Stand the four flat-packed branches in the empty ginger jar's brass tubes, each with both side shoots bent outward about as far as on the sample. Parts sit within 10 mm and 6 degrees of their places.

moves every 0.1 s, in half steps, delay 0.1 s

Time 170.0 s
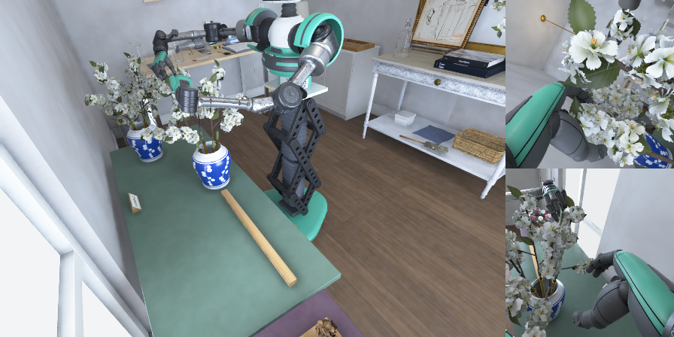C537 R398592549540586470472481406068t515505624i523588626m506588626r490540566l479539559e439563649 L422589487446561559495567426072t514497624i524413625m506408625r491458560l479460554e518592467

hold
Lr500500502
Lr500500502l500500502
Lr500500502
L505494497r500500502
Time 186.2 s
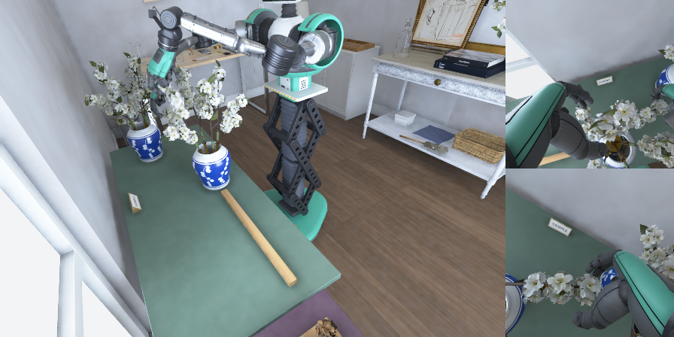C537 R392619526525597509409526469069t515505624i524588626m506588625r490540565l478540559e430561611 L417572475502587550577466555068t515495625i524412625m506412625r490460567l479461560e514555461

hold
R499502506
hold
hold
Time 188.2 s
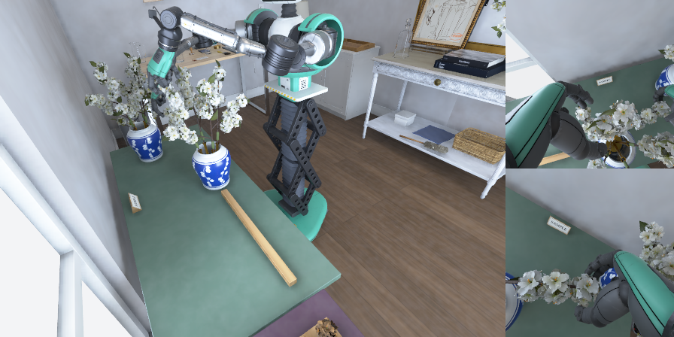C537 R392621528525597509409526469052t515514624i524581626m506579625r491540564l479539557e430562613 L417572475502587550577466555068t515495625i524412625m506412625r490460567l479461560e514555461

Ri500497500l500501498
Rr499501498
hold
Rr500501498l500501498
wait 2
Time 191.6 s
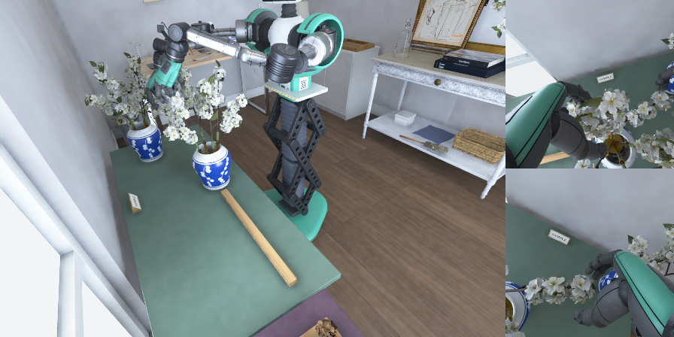C537 R391606523523597503408523469061t514508625i524585626m506584625r490542559l478541554e430557611 L418584481502589546576469558068t515495625i524412625m506412625r490460567l479461560e516561460

R497422536499504485500m500502500r500500502l501499503
R502434541499504484500r500500502e504474521
R505448536499504485500l500500502e504474519
R505470524500502490500r500500502l500500502e502486511
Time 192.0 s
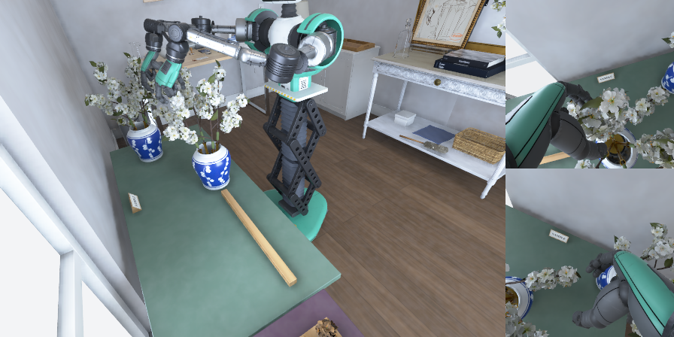C537 R390590529532595501410531470068t515505625i524588626m506588625r490542563l479539557e431552614 L418584481502589545575469558068t515495625i524412625m506412625r490460567l479461560e515560460

Rr500499501
Rr500499501
Rr500499501
hold
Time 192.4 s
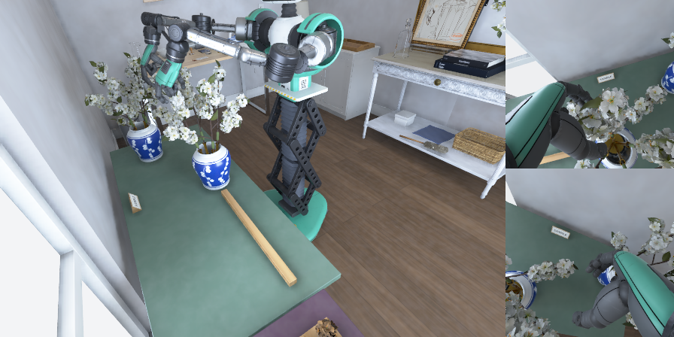C537 R391586532536593501411535471068t515505625i524588626m506588625r490541565l479539559e431550615 L418584481502589545575469558068t515495625i524412625m506412625r490460567l479461560e515560460

Rr500499501
R500500502
hold
hold
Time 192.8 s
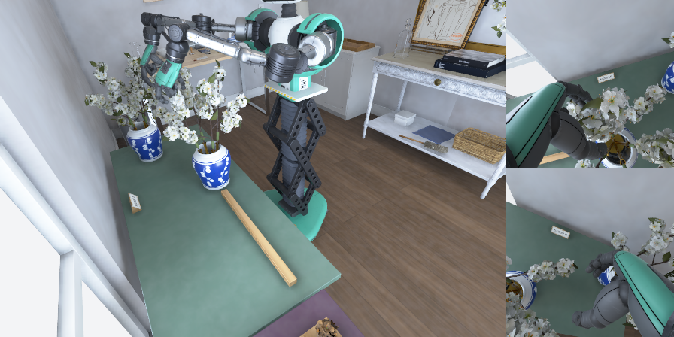C537 R391586532536593501411535471068t515505625i524588626m506588625r490540566l479539559e431550615 L418584481502589545575469558068t515495625i524412625m506412625r490460567l479461560e515560460

hold
L506498501502504500500t500496500i500505500m500505500
L511498504502506500500
Li500505500m500505500
Lt500496500i500505500m500505500
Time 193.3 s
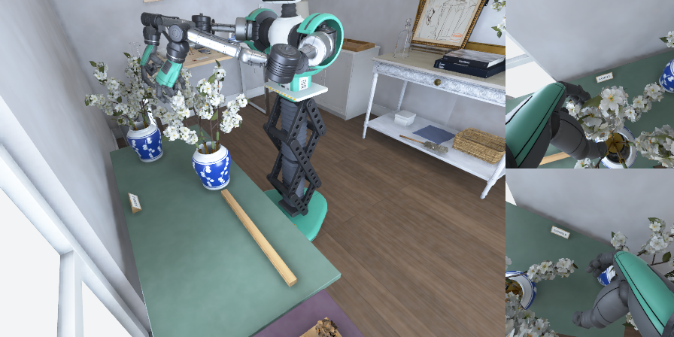C537 R391586532536593501411535471068t515505625i524588626m506588625r490540566l479539559e431550615 L419584482503589546577469556062t515492625i524415625m506415625r490460567l479461560e516561459

Li500505500m500505500
R500500500 Lt500496500i500505500m500505500
Lt500496500i500505500m500505500
Lt500501500i500505500m500505500
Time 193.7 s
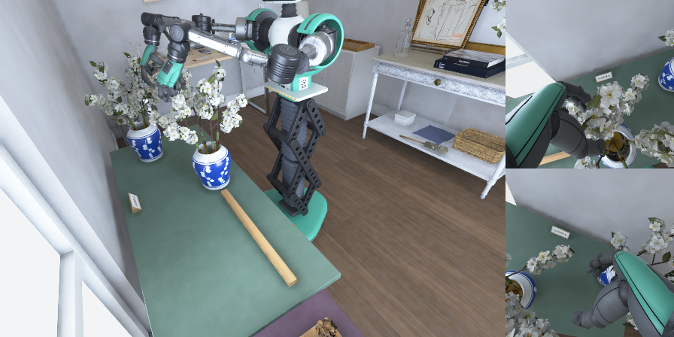C537 R391586532536593501411535471068t515505625i524588626m506588625r490540566l479539559e431550615 L419584482503589546577469556054t515489625i524420625m506421625r490460567l479461560e516561459

Li500499500m500505500
Li500499500m500505500
Lm500505500
Lt500495500i500504500m500501500r500500499l500500499
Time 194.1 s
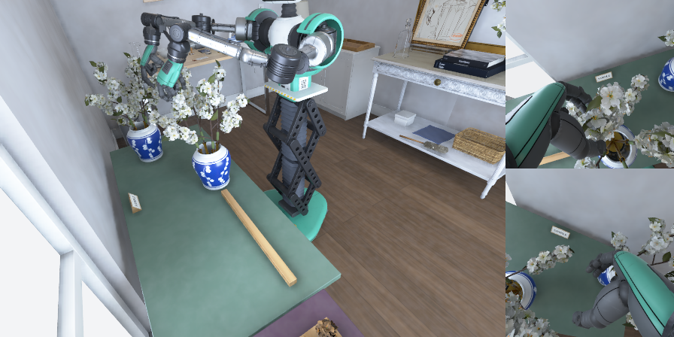C537 R391586532536593501411535471068t515505625i524588626m506588625r490540566l479539559e431550615 L419584482503589546577469556052t515491625i524421626m506426626r490460567l479461560e516561459

Lt500492499m500501499r500500497l501500497
hold
Lt500495500l501500499
Lt500499500i500501500m500501500r500500501l500500501
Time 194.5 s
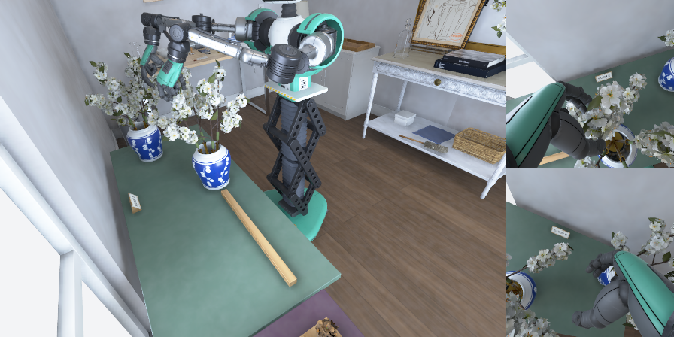C537 R391586532536593501411535471068t515505625i524588626m506588625r490540566l479539559e431550615 L419584482503589546577469556050t515489624i524423626m506426625r490460564l479461558e516561459

Lt500502501i500499500m500500501r500500502
Lt501503501m500499501l499500502
Lt501503500i500498500m500498500
Lt500503500i500497500m500497500
Lt500505500i500492500m500493500
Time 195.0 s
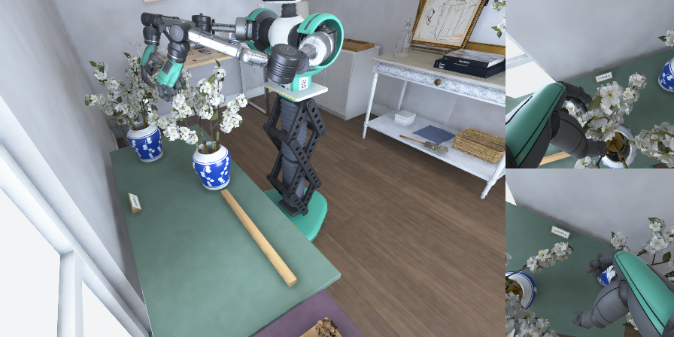C537 R391586532536593501411535471068t515505625i524588626m506588625r490540566l479539559e431550615 L419584482503589546577469556054t515492625i524422626m506425626r490460566l478461559e516561459

Lt500506500i500491500m500487500l501500500
Lt500503499m500489499
Lt500499499
hold
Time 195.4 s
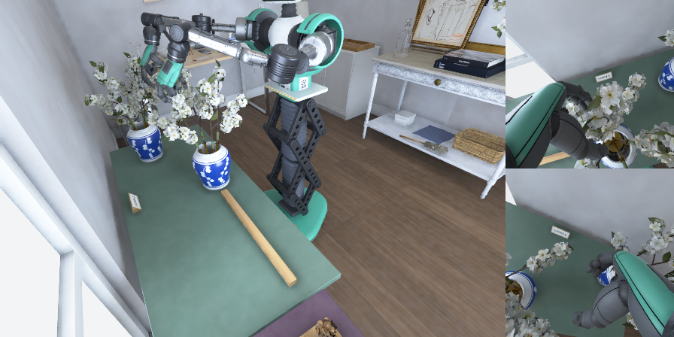C537 R391586532536593501411535471068t515505625i524588626m506588625r490540566l479539559e431550615 L419584482503589546577469556069t515497625i524413626m506413626r490460566l479461560e516561459

Lt500498500
hold
L496500509
L490500518
L490500516
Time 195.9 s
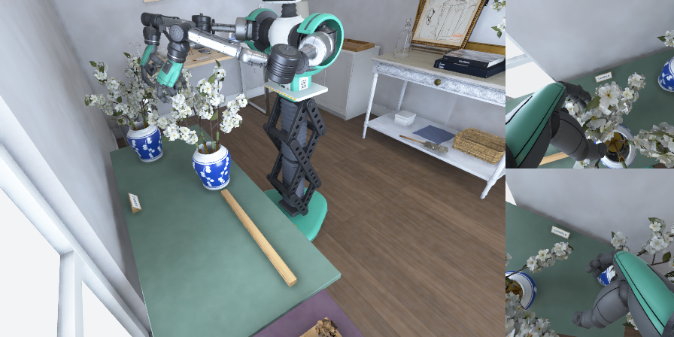C537 R391586532536593501411535471068t515505625i524588626m506588625r490540566l479539559e431550615 L419584483503589546577469556068t515495624i524412626m506411625r490460566l479461560e516561459

hold
hold
hold
hold
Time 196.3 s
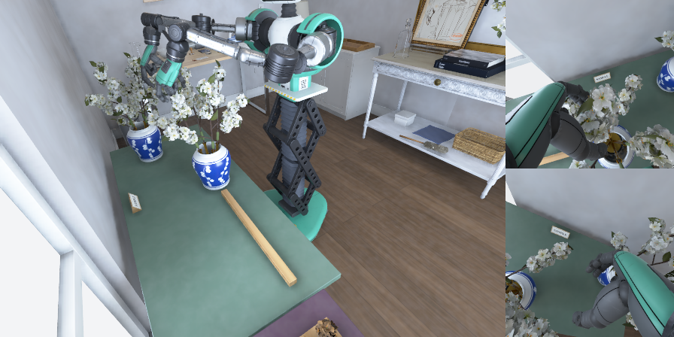C537 R391586532536593501411535471068t515505625i524588626m506588625r490540566l479539559e431550615 L417584485503589546577469556068t515495624i524412626m506411625r490460566l479461560e515561460

hold
Lt500494500i500503499m500505500
hold
Li500504500m500505500
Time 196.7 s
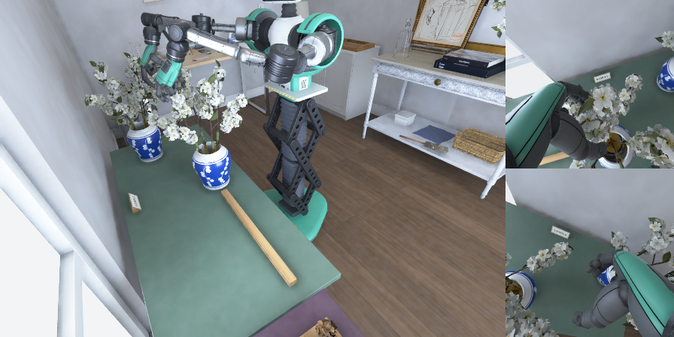C537 R391586532536593501411535471068t515505625i524588626m506588625r490540566l479539559e431550615 L418584484503589546577469556064t515492624i524414625m506413625r490460566l479461560e515561460

Lt500495500i500506500m500505500
Lt500501500m500505500
Lt500501500i500505500m500505500
Lt500501500i500505500m500505500
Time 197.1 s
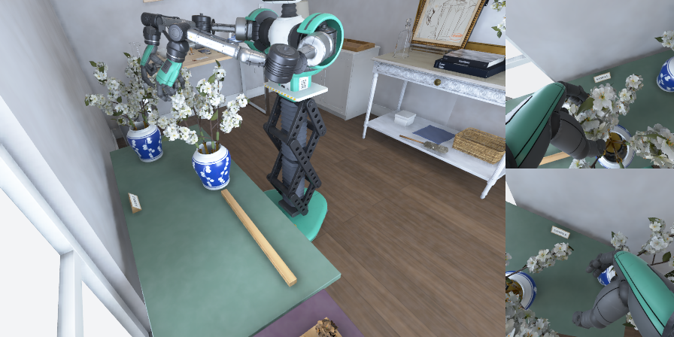C537 R391586532536593501411535471068t515505625i524588626m506588625r490540566l479539559e431550615 L418584484503589546577469556055t515490624i524420625m506420625r490460566l479461560e515561460

L500500500i500505500m500505500
Li500505500m500499500
Li500505500m500499500
Li500501500
